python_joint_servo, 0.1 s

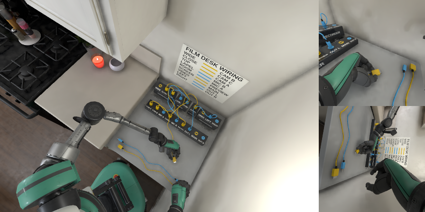R joints 9 11 -13 134 20 -78 -64, 477 -114 140, 71 -22 -67, 30 96 1, 16, tips 15 25 124, 15 69 125, 7 43 74, -10 40 67, -21 39 60. L joints 81 45 -105 90 110 -15 21, 525 35 13, -20 -64 -75, -96 29 1, 6, tips 16 -31 124, 16 -60 125, 6 -44 72, -10 -40 63, -21 -39 57. Torso joints 291. Base. Camera 346 77 1028, 25 27 -93, 86 -51 8
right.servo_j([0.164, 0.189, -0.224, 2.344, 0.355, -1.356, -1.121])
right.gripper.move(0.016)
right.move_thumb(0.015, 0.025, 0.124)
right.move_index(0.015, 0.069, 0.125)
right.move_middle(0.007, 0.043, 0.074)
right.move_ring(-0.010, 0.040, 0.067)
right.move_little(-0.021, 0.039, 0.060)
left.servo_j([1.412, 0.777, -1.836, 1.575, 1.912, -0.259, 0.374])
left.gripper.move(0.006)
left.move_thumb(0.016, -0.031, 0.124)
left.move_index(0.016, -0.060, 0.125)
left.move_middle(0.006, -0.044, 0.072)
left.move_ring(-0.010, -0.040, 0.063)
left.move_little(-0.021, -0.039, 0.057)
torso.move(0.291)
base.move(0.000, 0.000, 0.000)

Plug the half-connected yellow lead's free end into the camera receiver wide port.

right.move_thumb(0.015, 0.025, 0.125)
right.move_little(-0.021, 0.039, 0.059)
left.servo_j([1.432, 0.784, -1.847, 1.590, 1.900, -0.264, 0.399])
left.gripper.move(0.000)
left.move_thumb(0.019, -0.062, 0.110)
left.move_index(0.022, -0.031, 0.111)
left.move_middle(0.006, -0.044, 0.069)
left.move_ring(-0.010, -0.040, 0.060)
left.move_little(-0.020, -0.039, 0.056)
